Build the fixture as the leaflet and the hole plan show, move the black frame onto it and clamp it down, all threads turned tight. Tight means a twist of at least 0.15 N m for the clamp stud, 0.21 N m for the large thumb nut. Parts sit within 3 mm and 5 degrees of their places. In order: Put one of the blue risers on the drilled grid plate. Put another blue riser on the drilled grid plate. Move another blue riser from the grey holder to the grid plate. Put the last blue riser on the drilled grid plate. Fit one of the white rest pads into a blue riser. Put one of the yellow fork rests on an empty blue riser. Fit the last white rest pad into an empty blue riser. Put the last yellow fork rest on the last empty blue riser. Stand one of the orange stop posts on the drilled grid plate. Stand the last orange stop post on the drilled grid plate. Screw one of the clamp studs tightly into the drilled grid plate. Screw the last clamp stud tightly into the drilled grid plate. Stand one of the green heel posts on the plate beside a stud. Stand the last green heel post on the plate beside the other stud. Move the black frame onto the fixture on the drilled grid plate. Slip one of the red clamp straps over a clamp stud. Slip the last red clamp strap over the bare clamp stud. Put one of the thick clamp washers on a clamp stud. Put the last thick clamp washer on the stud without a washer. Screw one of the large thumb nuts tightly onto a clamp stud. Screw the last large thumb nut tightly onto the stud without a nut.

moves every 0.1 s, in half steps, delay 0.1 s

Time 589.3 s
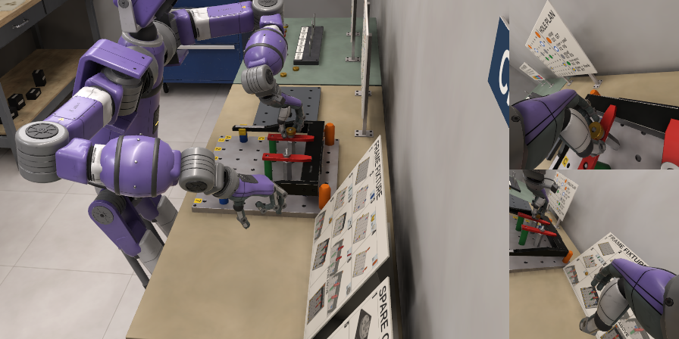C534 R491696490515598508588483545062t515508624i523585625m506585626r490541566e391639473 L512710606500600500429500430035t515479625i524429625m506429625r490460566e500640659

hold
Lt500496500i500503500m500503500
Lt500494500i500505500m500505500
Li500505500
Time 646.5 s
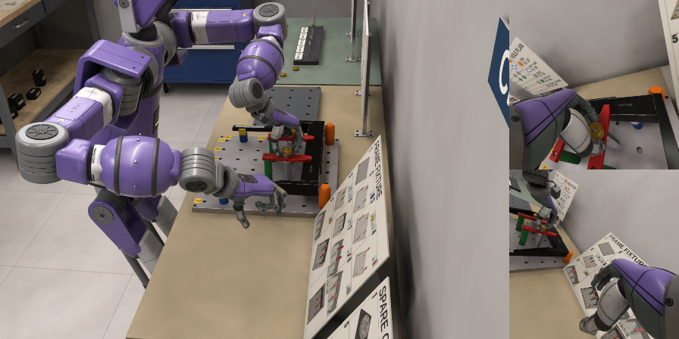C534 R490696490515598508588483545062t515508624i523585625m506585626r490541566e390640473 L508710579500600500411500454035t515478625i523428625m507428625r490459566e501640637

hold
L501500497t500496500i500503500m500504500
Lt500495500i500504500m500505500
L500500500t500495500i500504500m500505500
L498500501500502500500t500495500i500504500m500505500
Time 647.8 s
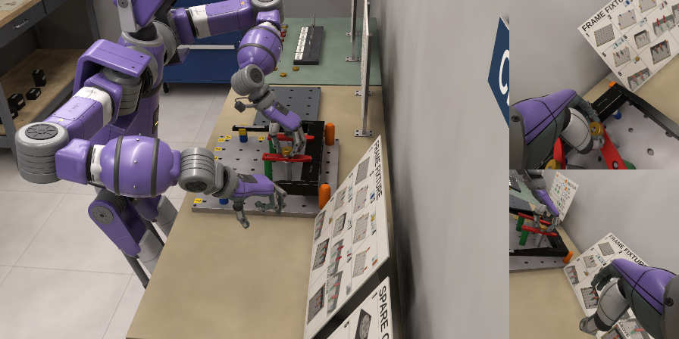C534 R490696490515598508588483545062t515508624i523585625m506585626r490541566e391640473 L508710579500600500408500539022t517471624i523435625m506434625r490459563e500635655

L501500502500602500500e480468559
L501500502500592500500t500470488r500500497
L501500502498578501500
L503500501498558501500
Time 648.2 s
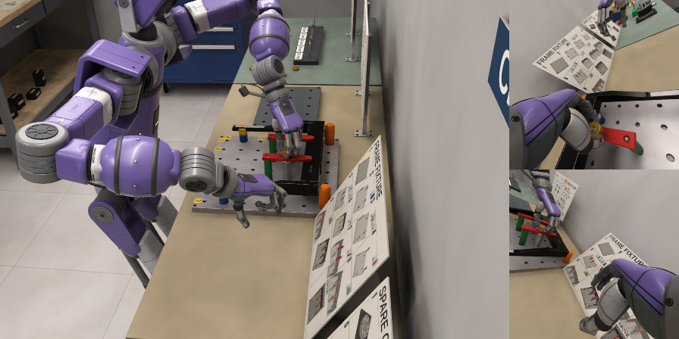C534 R491696490515598508588483545062t515508624i523585625m506585626r490541566e390640473 L508710579500600501457499590021t517470624i524434625m506434625r490459559e496628667

L503500501498544501500t499470488r500499498e494460475
L504500500500540500500e502506499
L504500500500540500500
L504500500500550500500t499471488i498513496m500515494r500499499e511596538
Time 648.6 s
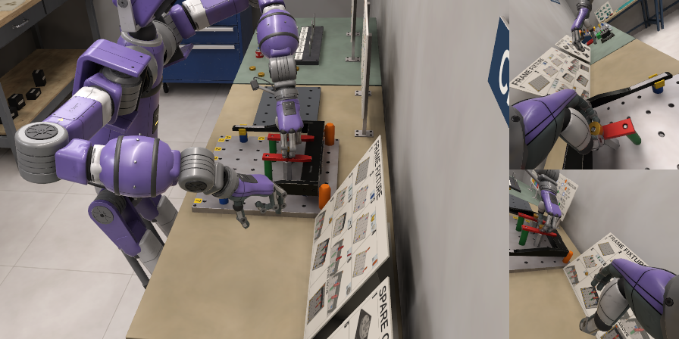C534 R490696490515598508588483545062t515508624i523585625m506585626r490541566e391640473 L508710579500600501490499599021t517471624i524435625m506434625r490458557e495622664

L504500500500566500500t499470488i498514496m500516494e511622526
L504498500500578500500
L504500500500590500500t498470488r499499499
L503500498500602500500
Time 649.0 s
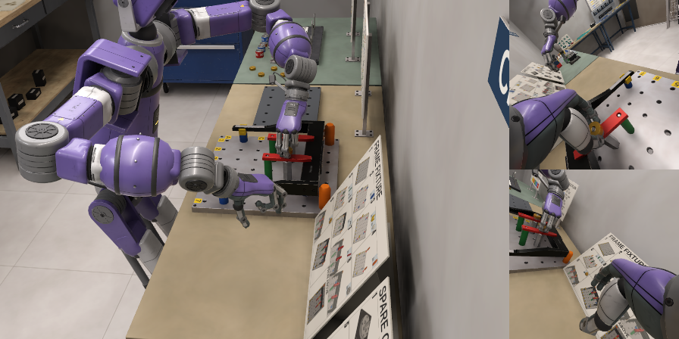C534 R490696490515598508588483545062t515508624i523585625m506585626r490541566e391640473 L508710579501600501539499592022t517470624i524434625m506434625r490458556e498642669

L503500498501608502500
L503500498501608502500e514516397
L502500496500608500500
L501500497502606499500e501492394
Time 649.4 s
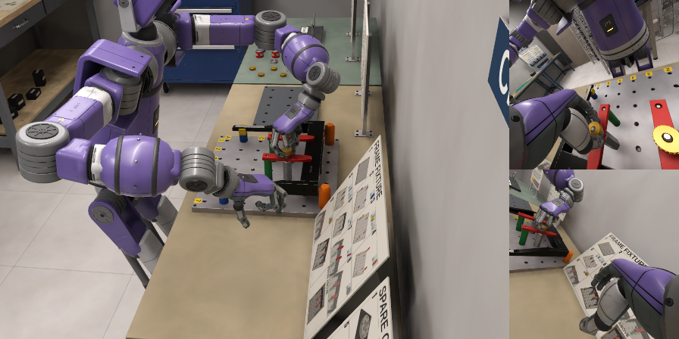C534 R491696490515599508588483545062t515508624i523585625m506585626r490541566e391640473 L509710579500600499593501537022t516470624i524435625m506433625r489457556e501650651

L501500497502610499500
L501498497502606499500e490486410
L501498497502570499500
L499498498503528498500
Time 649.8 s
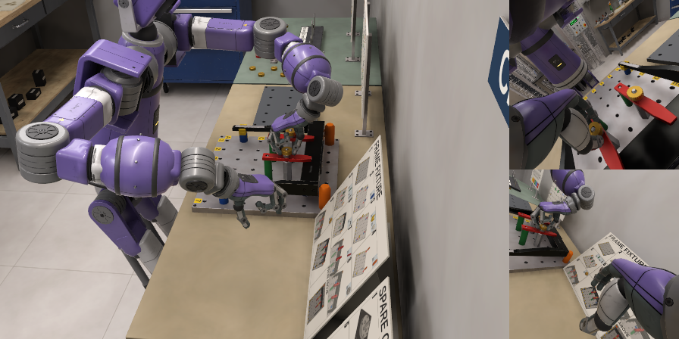C534 R491696490515599508588483545062t515508624i523585625m506585626r490541566e391640473 L509710579499600499592500461022t515470624i524435625m506433626r489457556e501648631

L499498498
hold
Lt499474490i498512496m500515494
L497500499t499489497i499505499m500506498
Lt500501500i500499500m499500500
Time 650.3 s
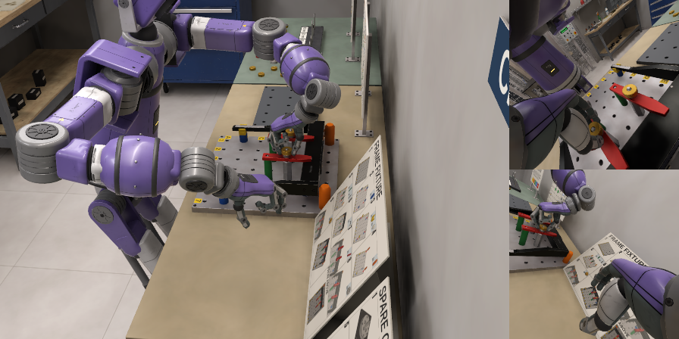C534 R491696490515598508588483545062t515508624i523585625m506585626r490541566e391640473 L509710579500600500590500456022t515471624i524435625m506433626r489457556e500648628

L496500498t500501500m500499500
Lt500501500i500498500m500498500
L499502498502498499500t499501500i500498500m500497500
L501500502500492500500t499503500i500496500m500495500
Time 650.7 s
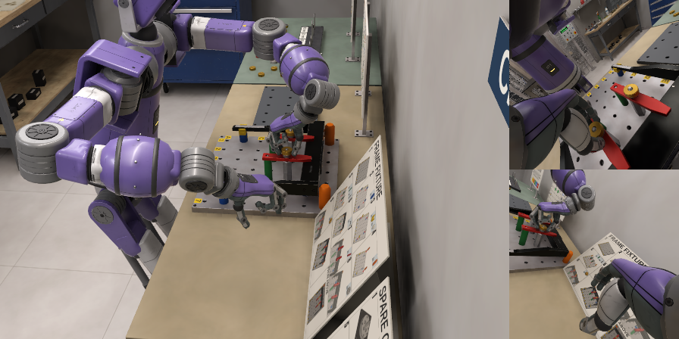C534 R490696490515598508588483545062t515508624i523585625m506585626r490541566e391640473 L508710578500600500590500456027t516474625i524432625m506432626r489457556e500648628

L501500502500458500500t499505500i500495500m500497500r500502505
L501500502500418500500i500497500r500501505e510504562
L502500503500398500500t500502500r501501505
L499500503500394500500r501501505e504498598
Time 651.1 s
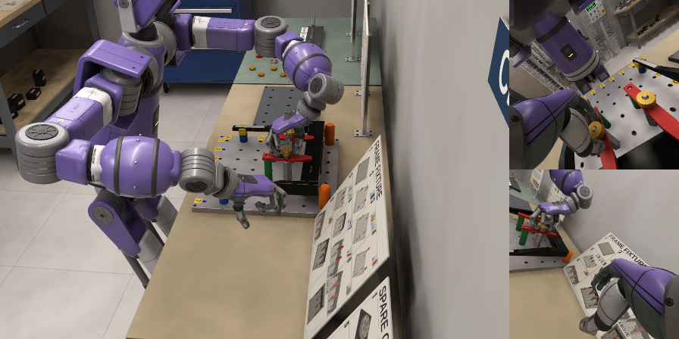C534 R490696490515598508588483545062t515508624i523585625m506585626r490541566e391640473 L509710579500600500600500496035t515478625i524428625m506428626r489458560e501649635

L499500503500390500500r501501505
L501500502500390500500r500501504e492488606
L500500500498392501500
L499498503498392501500e482468589
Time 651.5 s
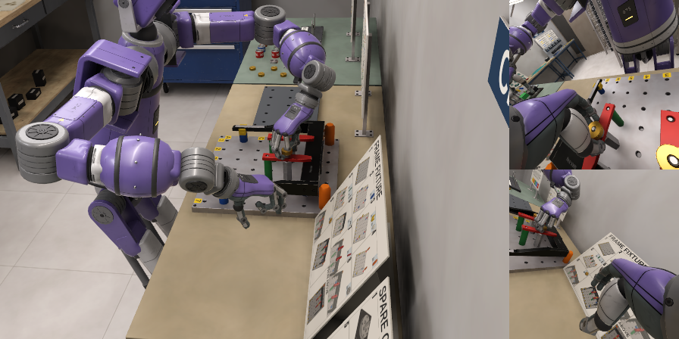C534 R490696490515598508588483545062t515508624i523585625m506585626r490541566e391640473 L509711579501600501572499570035t515478624i524428625m506428626r490459565e501648656

L498498501497406499500e481448561
L498498501497420499500e485434533
L500500500497428499500
L500502500500438500500
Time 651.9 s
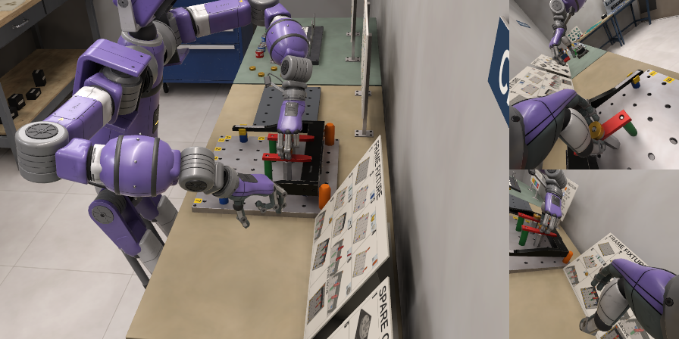C534 R490696490515598508588483545062t515508624i523585625m506585626r490541566e391640473 L509710579500600501513499599035t515478624i524428625m506428626r490460566e497637669

L498498501500448500500e492436484
L498498501498452501500e495468491
L497500499498452501500
L500500500500446500500
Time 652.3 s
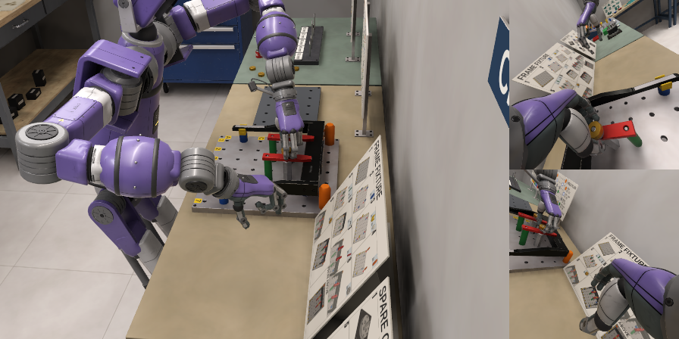C534 R490696490515598508588483545062t515508624i523585625m506585626r490541566e391640473 L508710579500600500474500597035t515478624i524428625m506428626r490460566e496625667

L500502500500430500500
L502498499500414500500
L501498497499404498500e518534456
L501500497501396497500
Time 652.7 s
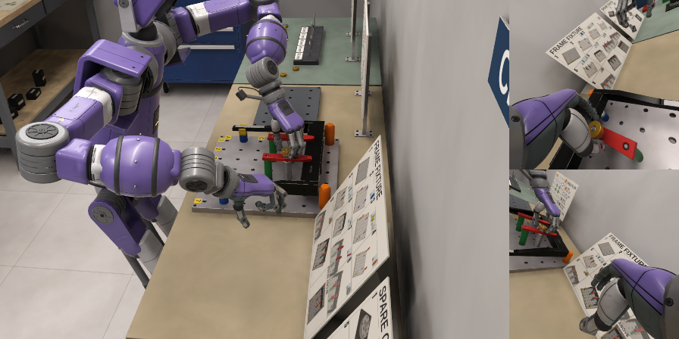C534 R490696490515598508588483545062t515508624i523585625m506585626r490541566e391640473 L508710579499600500427499568035t515478624i524428625m506428626r490460566e497634668

L501500497502392499500e519520409
L502500499502390499500
L500500500502392499500e508524401
L497502499503396501500
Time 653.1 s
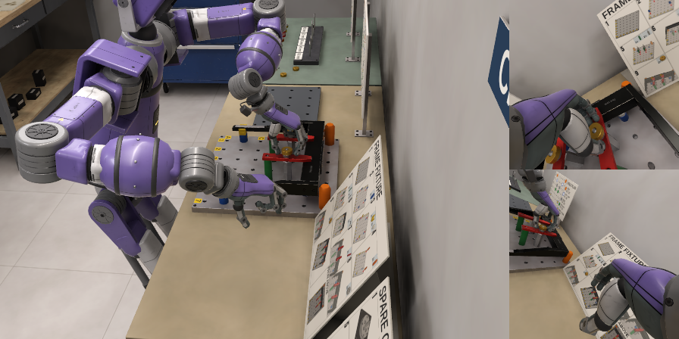C534 R490696490515598508588483545062t515508624i523585625m506585626r490541566e391640473 L509710579500600499400500495035t515478624i524428625m506428626r490460566e501639650

L497500499503428501500
L497500499503470501500
hold
hold
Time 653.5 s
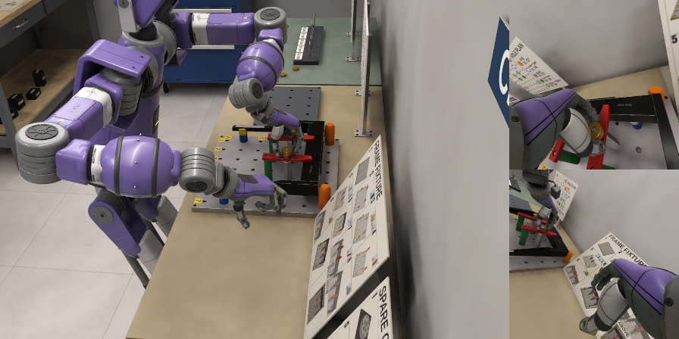C534 R490696490515598508588483545062t515508624i523585625m506585626r490541566e391640473 L508710579500600500411500454035t515478624i524428625m506428626r490460566e501644638

hold
hold
Lt500495500i500504500m500505500
Li500505500m500506500
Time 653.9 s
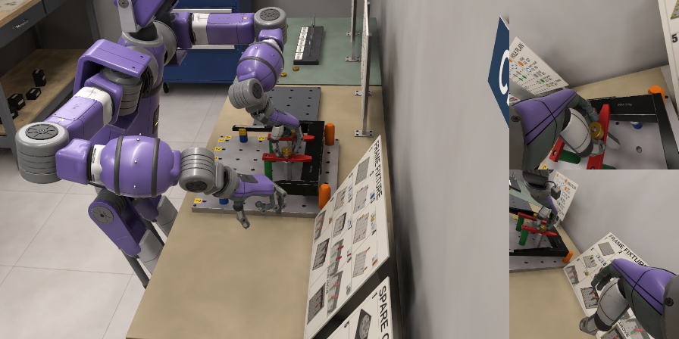C534 R490696490515598508588483545062t515508624i523585625m506585626r490541566e391640473 L508710579500600500411500454035t515478624i524428625m506428626r490460566e501644638

L500500500500502500500t500495500m500506500
Lt500495500i499505500m500506500
L500500500500506500500t500500499i499505500m500501499
L500500500500518500500t500499500i500501500m500502499
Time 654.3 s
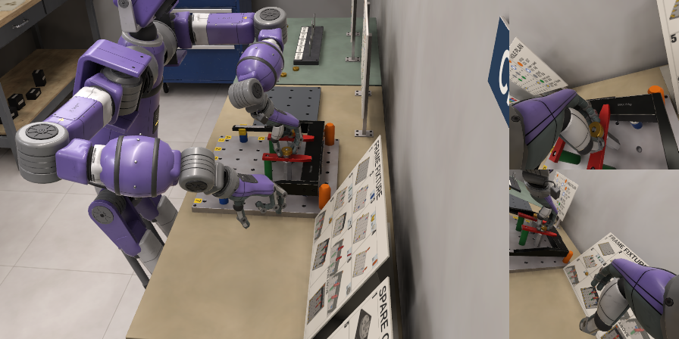C534 R490696490515598508588483545062t515508624i523585625m506585626r490541566e391640473 L508710579500600500411500455025t515474625i524433626m506434626r490460566e501644638

L500502500500552500500t501487497i499505499m500507497r500500499e502478538
L500502500500586500500t502475492i499510496m500512495r500500497
L498500501500602500500t502474491i498511496m500513495e496472589
L499500503498606501500t502472490i498512496m500514494r500500497
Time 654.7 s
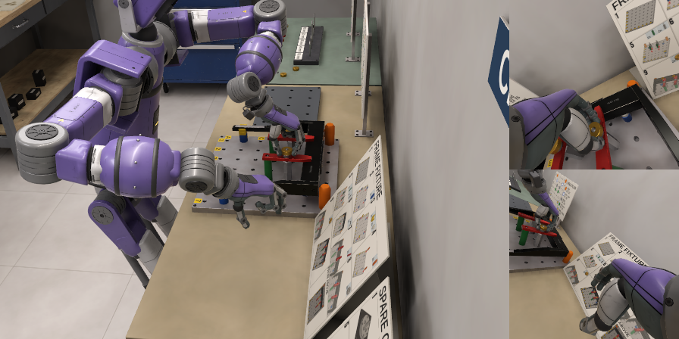C534 R490696490515598508588483545062t515508624i523585625m506585626r490541566e391640473 L508710579500600501400500500023t516472624i524435625m506435625r490459564e502640646

L501500502498608501500t502470489i498513496m499516494r500500497e482478598
L501498502498604501500t501469488i498515495m499517493
L498500501500600500500i498514495m499516493r500500497e480468559
L498500501499594503500r500499497
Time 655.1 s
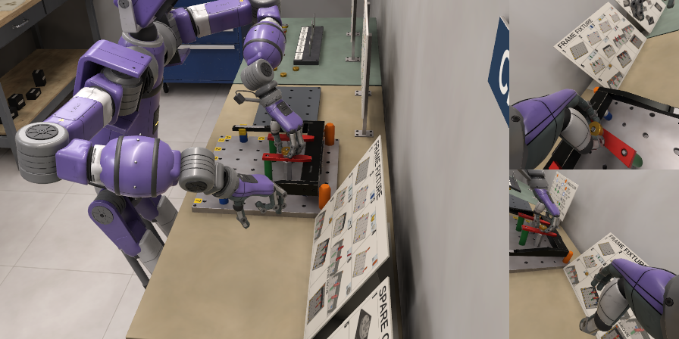C534 R490696490515598508588483545062t515508624i523585625m506585626r490541566e391640473 L508710579500600501430499571022t517471624i524435625m505435625r490459560e498635665

L500500500499580503500e488438496
L500500500498558501500
L501498502498544501500m500517493r500499498
L503498501498540501500
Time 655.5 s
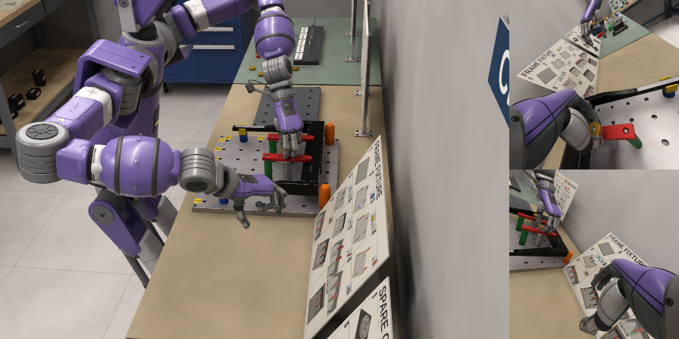C534 R491696490515598508588483545062t515508624i523585625m506585626r490541566e391640473 L508710579500600501476499597021t516471624i524435625m505434625r490458558e496624666

L503498498499542498500t500473489i498513496m500515493e507548519
L502498499499552498500t500474490i498512496m500514494r500499499e511596533
L502498499500564500500t500471488i498513496m500515494e510616524
L502498499501576502500t500469487m500516493
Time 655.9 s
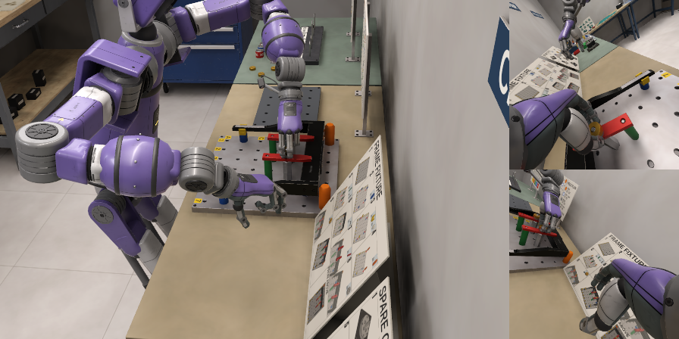C534 R490696490515599508588483545062t515508624i523585625m506585626r490541566e391640473 L508710579500600500511500599022t516471624i523435625m505435625r490457556e497632669

L503498501500590500500
L502498499500602500500i498514495
L502498499500606500500m501516493
L501498497501606502500e513512398
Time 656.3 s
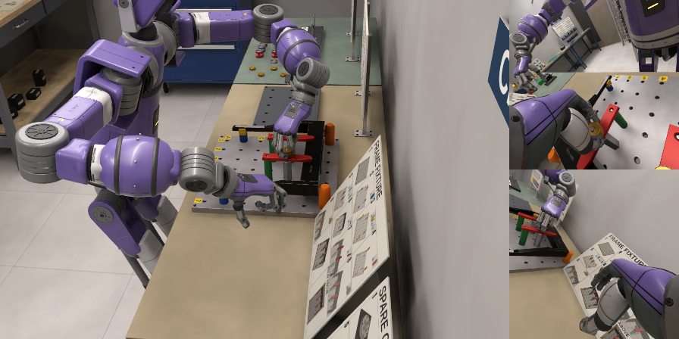C534 R490696490515598508588483545062t515508624i523585625m506585626r490541566e390640473 L509710579501600500572500569021t516471624i524435625m505435625r490457556e500649662

L501498497503606501500
L499498498502610499500e500492392
L499498498502608499500t499470487e495484400
L499498498502604499500
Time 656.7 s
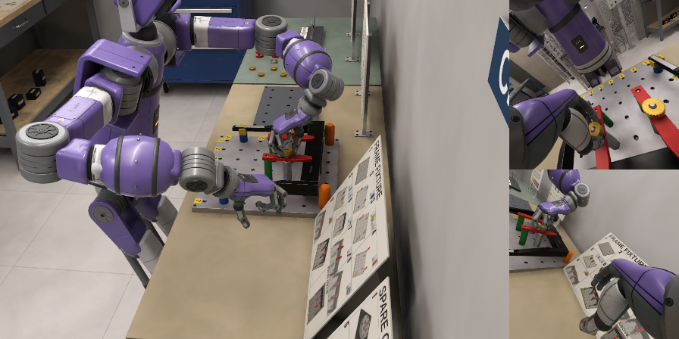C534 R491696490515599508588483545062t515508624i523585625m506585626r490541566e391640473 L509710579500600499600500496022t516471624i524435625m506435625r490457556e501650640

L499498498502570499500
L499496498503530498500
hold
hold
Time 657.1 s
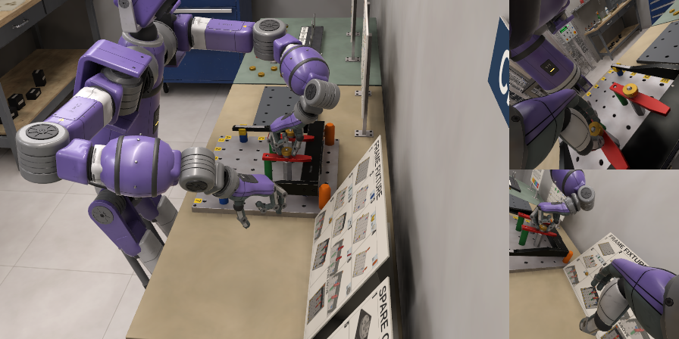C534 R491696490515599508588483545062t515508624i523585625m506585626r490541566e391640473 L509711579500600499590500456022t516472624i524435625m506435625r490457556e500649629

Lt499474490i498511496m499514494
Lt499489497i499505499m500506498
L499498498t500501500i500499500m500499500
L499498498500498500500t500501500i500499500
L500498500500496500500t500501500i500498500m500498500
L500498500502486499500t499501500i500498500m500498500
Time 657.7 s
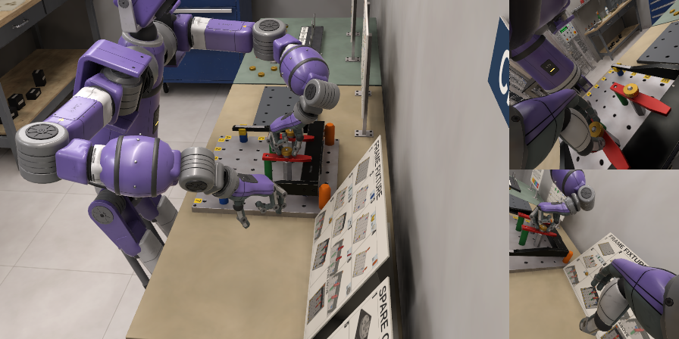C534 R490696490515598508588483545062t515508624i523585625m506585626r490541566e390640473 L509710579500600499590500457026t516474624i524433625m506433626r490457556e500649628

L500500500502450499500t499504500i500496500m500495500e504498530
L501500502500414500500t499505500i500495500r500502505
L502500503500398500500r500503506e509502588
L502502503500390500500t500501500i500499500r500502508
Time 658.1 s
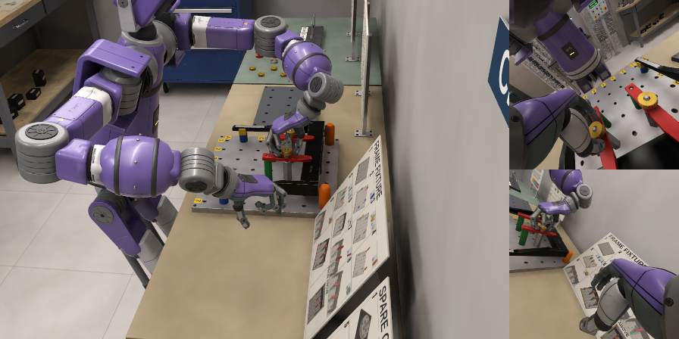C534 R490696490515598508588483545062t515508624i523585625m506585626r490541566e391640473 L509710578501600500600499500035t515478624i524428625m506428626r490458558e501649635

L501500502498392501500r500501506e497494605
L499498503498392501500
L499498503498392501500r500500502e484478597
L499500503498394501500r500500501
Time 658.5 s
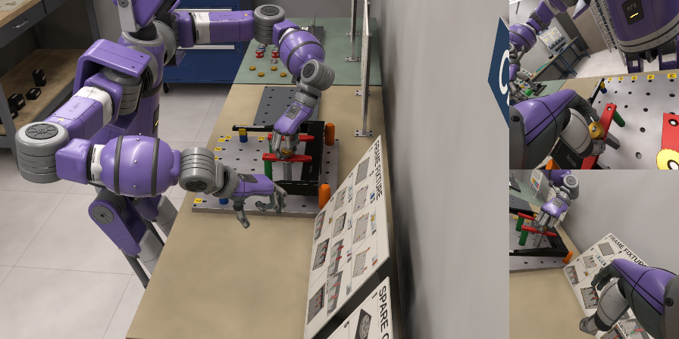C534 R490696490515598508588483545062t515508624i523585625m506585626r490541566e390640473 L509710579500600501569499573035t515478624i524428625m506428626r490460565e501648657

L500498500498410501500e484448554
L499500498499426498500
L500500500499432498500e490424506
L498500501498440501500
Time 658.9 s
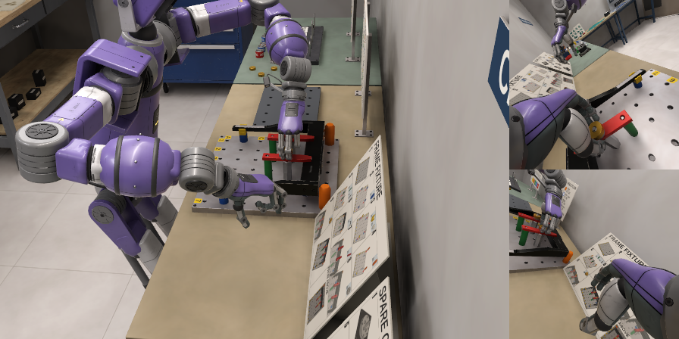C534 R490696490515598508588483545062t515508624i523585625m506585626r490541566e391640473 L509711579501600501510499599035t515478624i524428625m506428626r490460566e497637669

L497498502498448501500e492444486
L498498501500452500500e495476496
L499500498500450500500
L499502498500442500500
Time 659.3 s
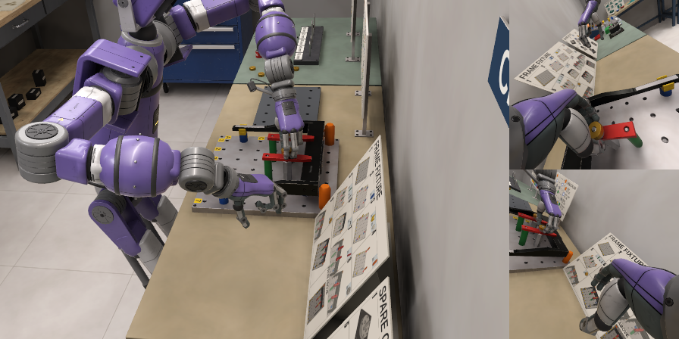C534 R490696490515598508588483545062t515508624i523585625m506585626r490541566e391640473 L508710579500600501472499596035t515478624i524428625m506428626r490460566e496625667

L502498499500424500500
L503498501499410498500e514542480
L501498497499398498500
L501498497500396500500e520524422
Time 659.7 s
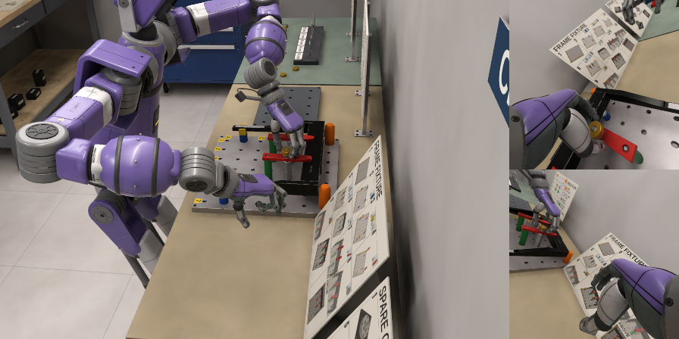C534 R490696490515598508588483545062t515508624i523585625m506585626r490541566e391640473 L508710579500600500423500564035t515478624i524428625m506428626r490460566e498634667

L501502497502392499500
L500502500502394499500e512522401
L500500500502394499500
L499500498503402501500
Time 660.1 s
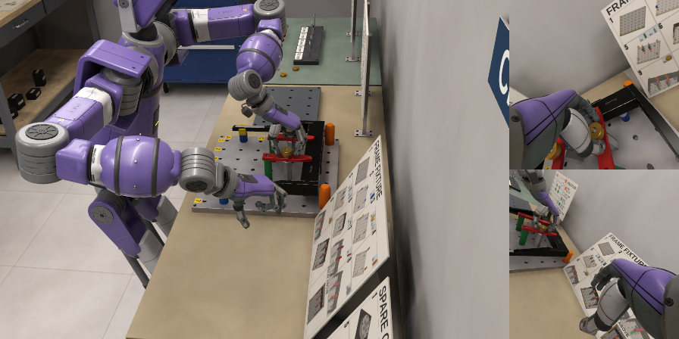C534 R490696490515598508588483545062t515508624i523585625m506585626r490541566e391640473 L509710579500600499401500489035t515478624i524428625m506428626r490460566e501640649

L497502499503440501500
hold
hold
hold
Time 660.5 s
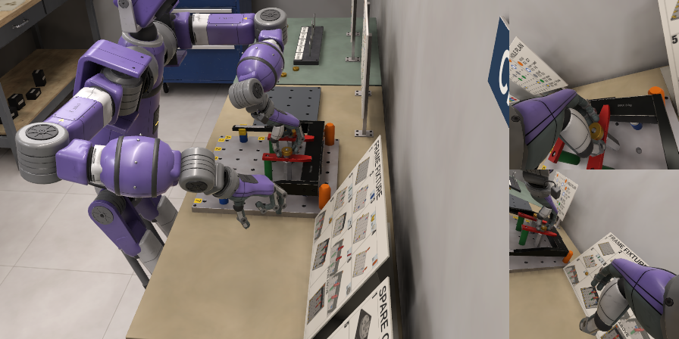C534 R491696490515598508588483545062t515508624i523585625m506585626r490541566e391640473 L509710579500600500411500454035t515478624i524428625m506428626r490460566e502644638

hold
L499500498m500501499
Lt500496500i500504500m500506499
Lm500505500
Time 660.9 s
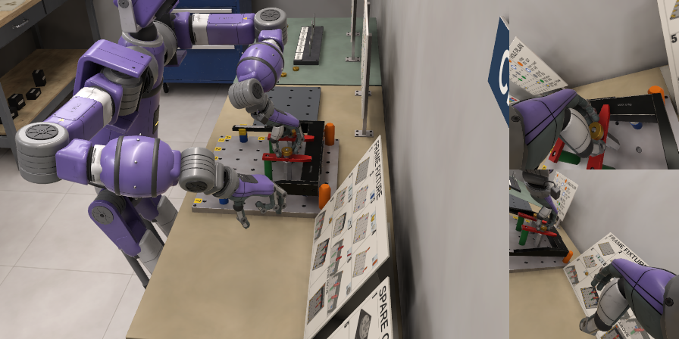C534 R490696490515598508588483545062t515508624i523585625m506585626r490541566e391640473 L508710579500600500411500454035t515478624i524428625m506429625r490460566e502644638

Lt500496500i500504500m500504500
Lt499496500i500504500m500504500
L500500500500506500500i500504500m500501500e499490503
L500500500500518500500t500501500i500504500
